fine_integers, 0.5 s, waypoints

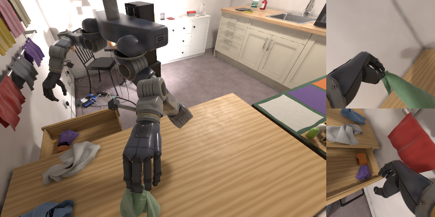R 386 -149 932, 0 0 -100, 90 44 0, 40, tips 15 19 124, 21 74 125, 4 75 125, -13 75 122, -28 77 109. L 327 615 1095, 38 41 -83, -59 -58 -56, 0, tips 16 -42 123, 21 -55 125, 4 -54 124, -13 -51 122, -28 -53 109. Base. Camera 362 766 1449, -46 -58 -67, -77 64 -3
38584,-14927,93208,-16552,-26683,-2,4019,1493,1905,12436,2073,7390,12529,399,7458,12519,-1271,7536,12174,-2753,7729,10925,32689,61512,109545,-23699,9905,-2725,0,1581,-4150,12276,2143,-5518,12501,411,-5421,12387,-1254,-5108,12178,-2762,-5258,10927,0,0,0

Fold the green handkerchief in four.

38649,-14923,93213,-16544,-26685,47,4030,1506,1897,12435,2127,7344,12531,370,7401,12522,-1276,7601,12172,-2739,7891,10923,22893,59465,114268,-22973,8848,-3121,0,1633,-4661,12110,2070,-4998,12317,413,-5505,12389,-1254,-5168,12177,-2744,-5397,10928,-26,-20,1
